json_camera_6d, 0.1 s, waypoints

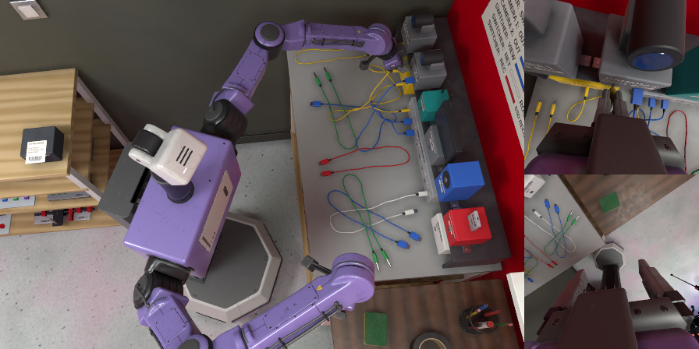R 182 266 1056, 7 35 93, -31 90 -32, 94. L 482 -367 1579, 63 24 74, 8 93 -36, 10. Base. Camera 1528, -7 -35 -93
{"right": {"position": [0.182, 0.266, 1.056], "rotation": [0.949, 0.266, -0.169, -0.308, 0.896, -0.318], "gripper": 0.094}, "left": {"position": [0.482, -0.367, 1.579], "rotation": [0.771, -0.288, -0.568, 0.078, 0.928, -0.365], "gripper": 0.010}, "base": [0.000, 0.000, 0.000]}

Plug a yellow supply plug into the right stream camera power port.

{"right": {"position": [0.182, 0.267, 1.056], "rotation": [0.949, 0.267, -0.169, -0.308, 0.896, -0.318], "gripper": 0.094}, "left": {"position": [0.495, -0.367, 1.578], "rotation": [0.767, -0.291, -0.572, 0.079, 0.928, -0.365], "gripper": 0.005}, "base": [0.000, 0.000, 0.000]}
